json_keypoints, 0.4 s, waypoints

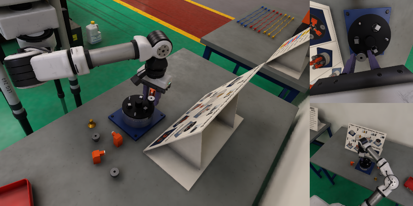R 715 182 943, 1 0 -100, -97 -25 0, 35. Base. Camera 1065 -232 1467, -44 55 -71, 70 70 12
{"arm": {"points": [714.8, 182.4, 1062.7, 742.1, 189.2, 942.8, 688.7, 175.2, 942.5]}, "base": [0.0, 0.0, 0.000]}

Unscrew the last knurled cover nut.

{"arm": {"points": [715.2, 181.9, 1063.2, 732.5, 179.1, 943.3, 698.8, 185.7, 943.2]}, "base": [0.4, -0.5, 0.000]}
